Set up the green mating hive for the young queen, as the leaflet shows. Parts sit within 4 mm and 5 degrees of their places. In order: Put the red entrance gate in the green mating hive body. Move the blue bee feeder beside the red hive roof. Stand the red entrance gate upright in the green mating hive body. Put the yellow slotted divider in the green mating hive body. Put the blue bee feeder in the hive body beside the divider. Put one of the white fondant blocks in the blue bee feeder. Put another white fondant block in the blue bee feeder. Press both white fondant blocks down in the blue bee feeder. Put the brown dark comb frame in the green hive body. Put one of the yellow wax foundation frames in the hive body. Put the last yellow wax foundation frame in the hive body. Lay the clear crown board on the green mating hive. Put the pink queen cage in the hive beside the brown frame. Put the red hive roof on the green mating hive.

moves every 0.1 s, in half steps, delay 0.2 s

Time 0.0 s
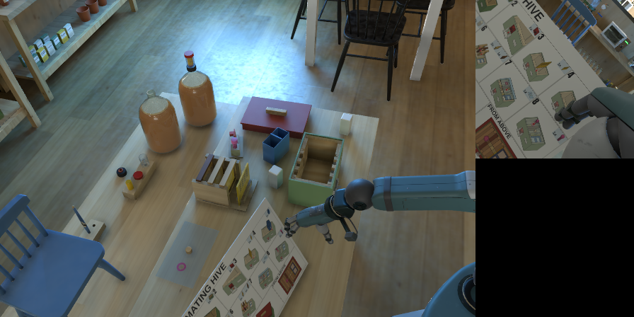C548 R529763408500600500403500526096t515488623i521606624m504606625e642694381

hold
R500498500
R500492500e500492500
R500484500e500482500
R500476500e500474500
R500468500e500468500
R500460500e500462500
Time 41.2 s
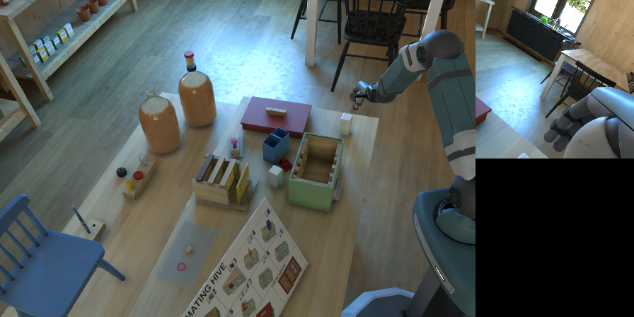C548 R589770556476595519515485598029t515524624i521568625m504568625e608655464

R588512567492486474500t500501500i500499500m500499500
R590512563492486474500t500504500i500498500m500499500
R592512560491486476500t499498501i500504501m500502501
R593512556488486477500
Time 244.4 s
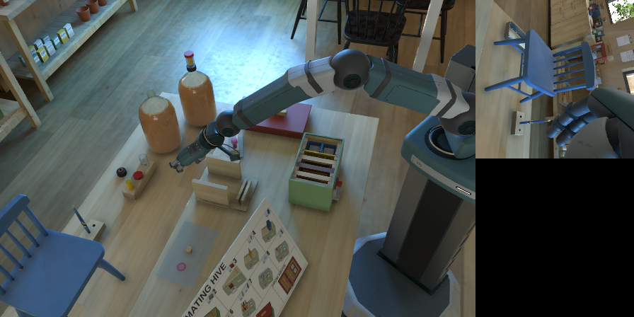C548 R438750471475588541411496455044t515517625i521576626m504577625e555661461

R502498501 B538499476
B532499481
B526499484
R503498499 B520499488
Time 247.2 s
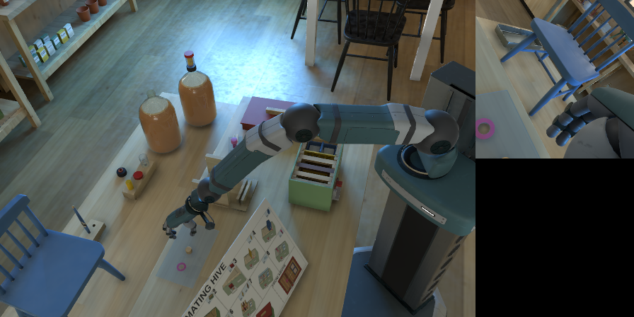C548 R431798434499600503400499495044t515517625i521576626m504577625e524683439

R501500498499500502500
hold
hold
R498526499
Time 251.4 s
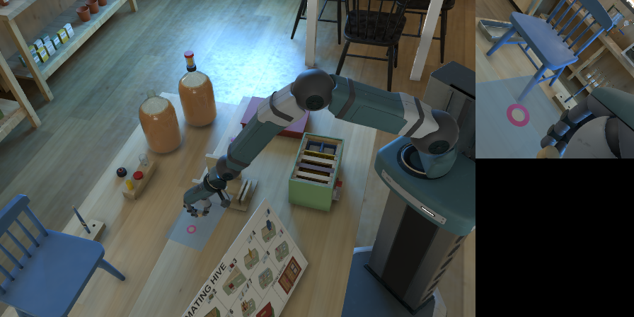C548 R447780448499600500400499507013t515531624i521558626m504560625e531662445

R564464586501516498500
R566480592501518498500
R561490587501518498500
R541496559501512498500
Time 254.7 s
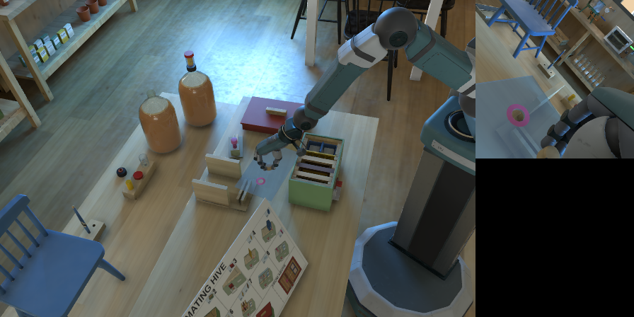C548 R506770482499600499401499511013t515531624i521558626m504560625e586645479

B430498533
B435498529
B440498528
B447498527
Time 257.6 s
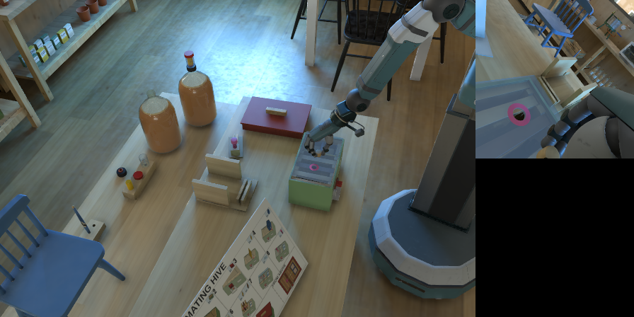C548 R548777500498600497400498493013t515531625i521558625m504560625e624651513

R500512500
R500508500
hold
R500500500
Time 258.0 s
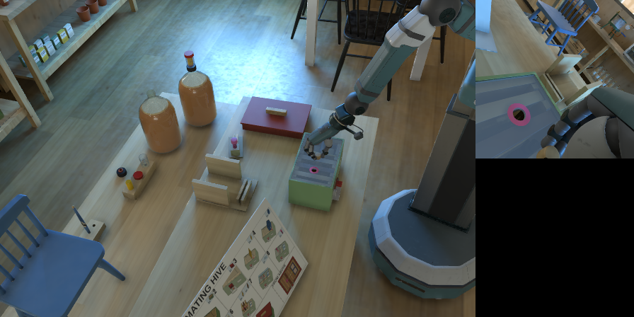C548 R548781500499600498400499492013t515531625i521558625m504560625e622653512

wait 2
R500500500t501511497i500493498m500496499
Rt499500500i500499500m500499500
Rt500498500i500502500m500502500
Rt500496500i499504500m500504500
Rt500492499i500511499m500509499
Ri500511499m500509499
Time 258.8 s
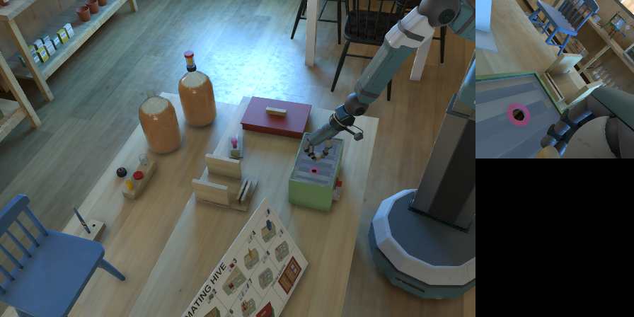C548 R548781500499600498400499492016t515529625i521559626m504561626e622654512

Ri500507500m500505500
Rt500500501i500502500
R500494500t500502500
R500484500i500499500
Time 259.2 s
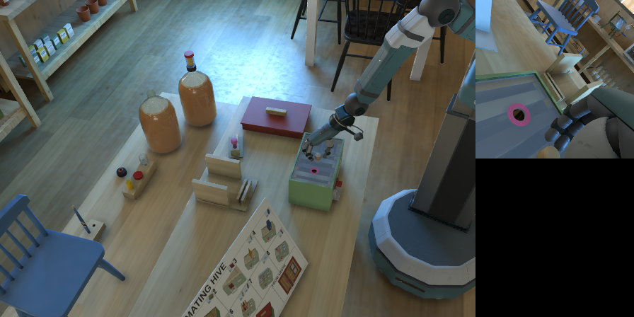C548 R548781500499600498400499492033t515522624i521570625m504570625e622654512

R500470500t500494500i500506500m500507500
R500454500
R478448505
R447456515501502498500t500498500
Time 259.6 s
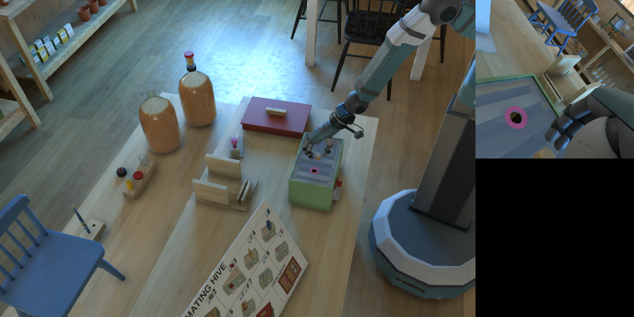C548 R548779500499600498400499492033t515523624i521571625m504571625e623652512

R416476525501504498500
R397500532503504499500
R392516534503504499500
R392520539503504499500
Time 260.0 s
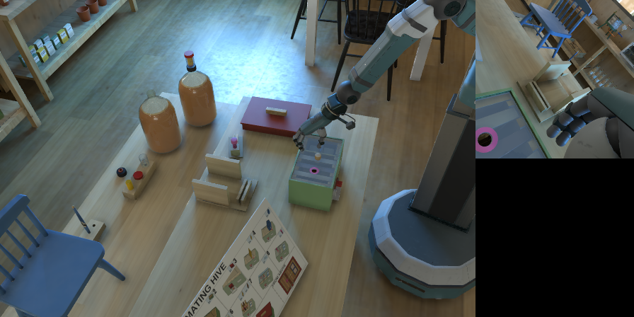C548 R538770503500600499400499493044t515517624i521576625m504576625e624651514

R392518543503504499500
R393518546503504499500
R416516539
R460510521
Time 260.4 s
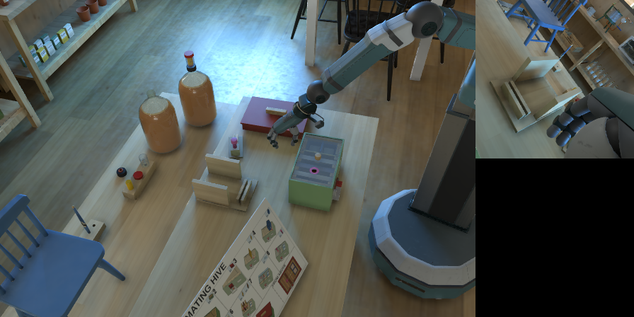C548 R516773510502600501400502496044t515517624i521576625m504577625e615667517

R490502507
hold
hold
hold
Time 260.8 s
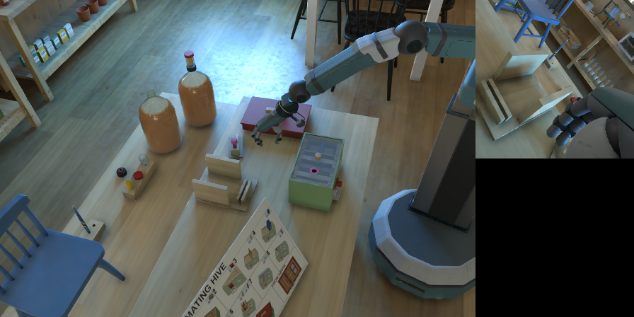C548 R505775515502600502400502497044t515517624i521576625m504577625e611680520

hold
R500500500
R500502500500500500500
hold
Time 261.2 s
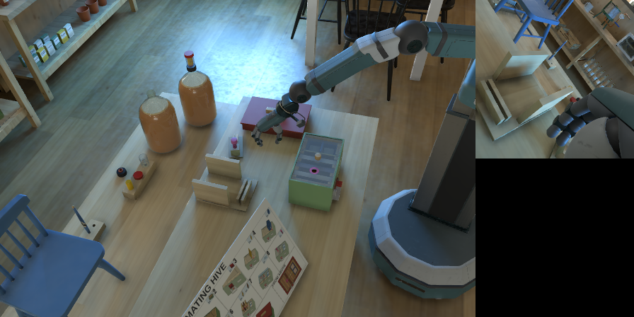C548 R505775516502600502400502497044t515517624i521576625m504577625e611680520

hold
hold
R501500498 B503500497
B512500489
B526499477
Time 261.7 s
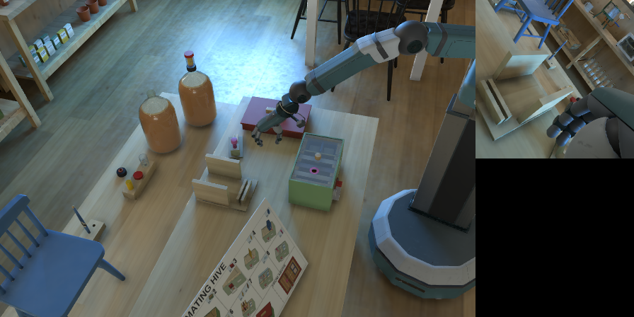C548 R505776516502600502400502497044t515517624i521576625m504577625e611680520

R496502498 B540499465
R496502498 B551498457
B559497450
R499500502 B564497445
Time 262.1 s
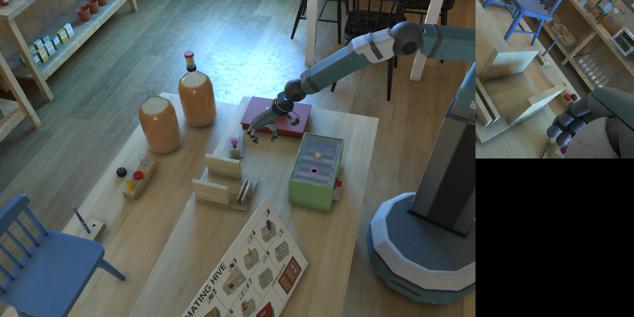C548 R500775519501600501400501503044t515517624i521576625m504577625e605680517

B566497444
B564497446
B558497449
B551498457
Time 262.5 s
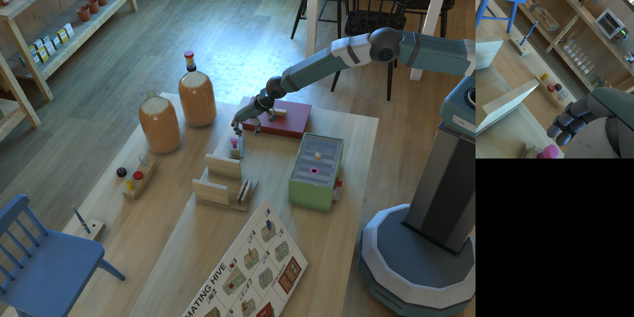C548 R484775530502600501402502518044t515517624i521576625m504577625e588680512

B540498466
B527499477
R502498501 B513499489
R503496499
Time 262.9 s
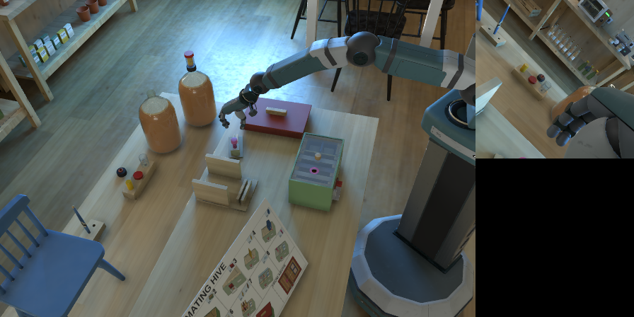C548 R473776541502600501405502531044t515517624i521576625m504577625e574680509

R503498499
hold
hold
hold
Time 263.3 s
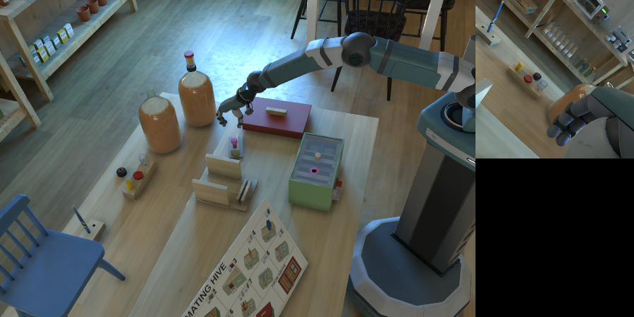C548 R471775542502600501405502532044t515517624i521576625m504577625e572680509

hold
R502532501 B500500500
R501564503
R500582504
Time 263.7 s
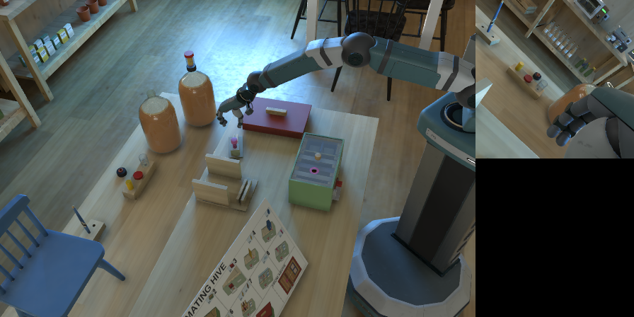C548 R471776542502600501405502532044t515517624i521576625m504577625e572680509

R500576504
R502562501
R500544500
R500530500
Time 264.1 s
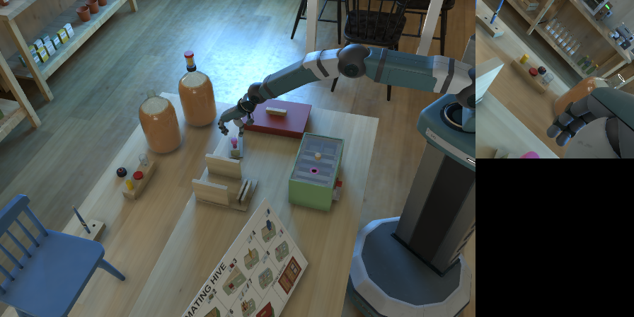C548 R471790543502600501405502533044t515517624i521576625m504577625e570692510

R500520500
R500510500
hold
hold
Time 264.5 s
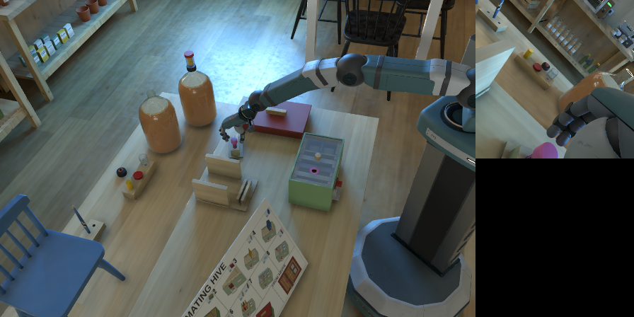C548 R472797543502600501405502533044t515517624i521576625m504577625e570699510

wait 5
R500498500t500506500i500495500m500495500
hold
Rm500495500
Rt500505500i500496500m500495500
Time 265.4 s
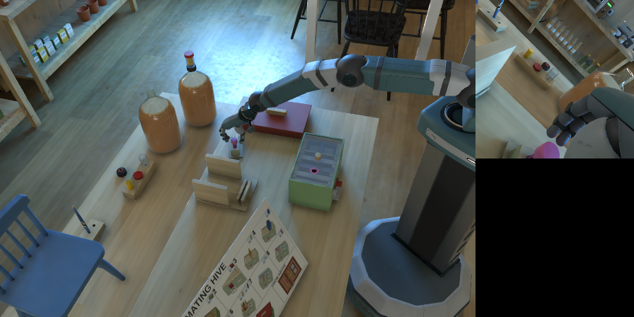C548 R471798543502600501405502533042t515518624i521575625m504576625e570699510

Rt500504500i500496500m500495500
Rt500504500i500496500m500495500
Rt500504500i500496500m500495500
Rt500505500i500496500m500495500
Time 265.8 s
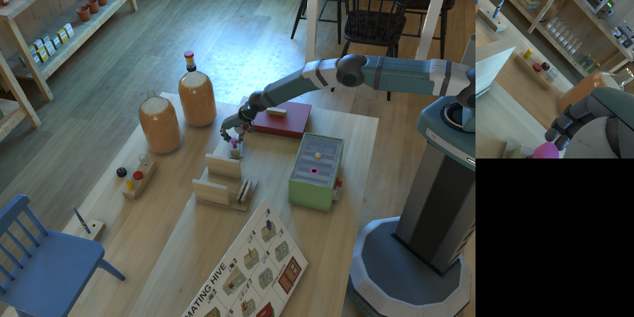C548 R471798543502600501405502533029t515525625i521569625m504569625e570699510

Rt500505500i500496500m500495500
Rt500500499i500495500m500495500
Rt500504498i500498499m500499499
Rt501508498i500497499m500499499
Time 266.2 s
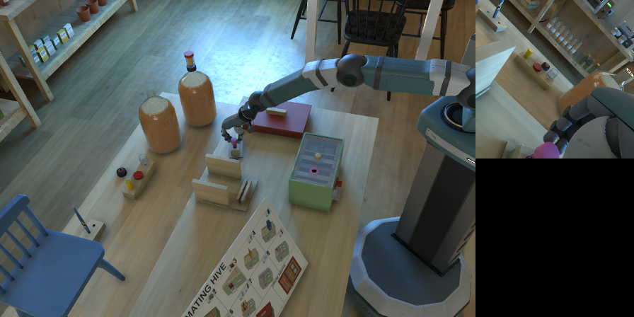C548 R471798543502600501405502533021t515529625i521565625m504564626e570699510

Rt501513497i500496498m500499498
Rm500497499
Ri500494498
Rt500509498m501496499
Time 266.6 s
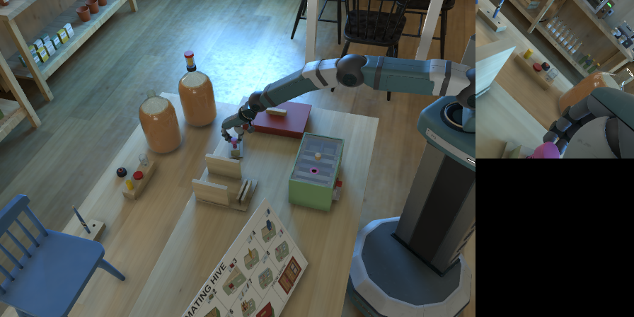C548 R471798543502600501405502533019t516530624i521564625m504563625e570699510

R500494500
R501484498
R501468498
R498452499
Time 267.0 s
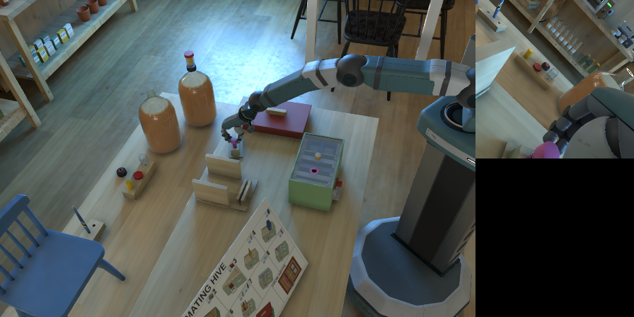C548 R472797543502600501405502533019t515530624i521564625m504563625e570699510

R506434492
R517418477500498500500
R536418455500496500500
R556438435500494500500
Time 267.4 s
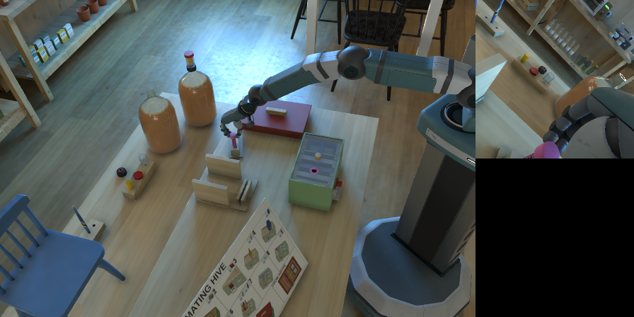C548 R472788542502600501405501532019t515530624i521564625m504563625e570689510

R571456422500492500500
R577462419498492499500
R580462420499492497500
R581462423499492497500
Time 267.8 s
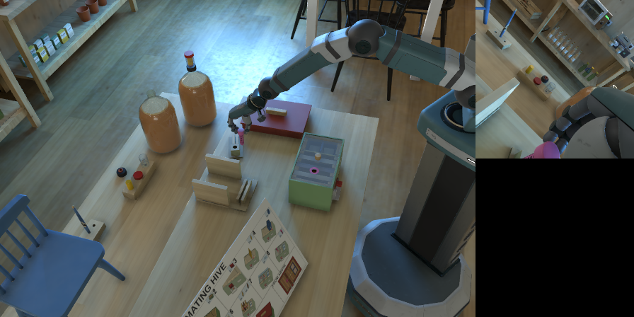C548 R482775531501600501404500529019t515530624i521564625m504563625e575666504

R582464426498492499500
R583464428498492499500
R587462430498492499500
R591462432498492499500
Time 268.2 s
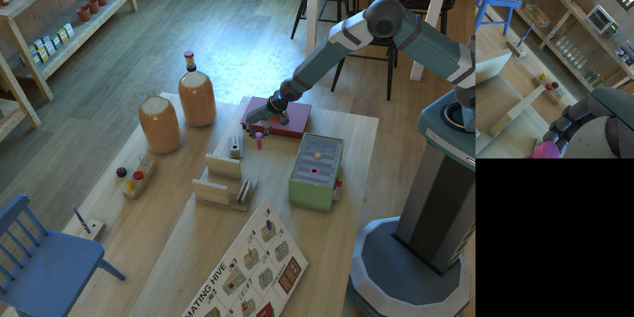C548 R499767515501600501403500523019t515530624i521564625m504563625e584648497

R592464434498492499500
R593468437498492499500
R595476438498492499500
R598486439498490499500
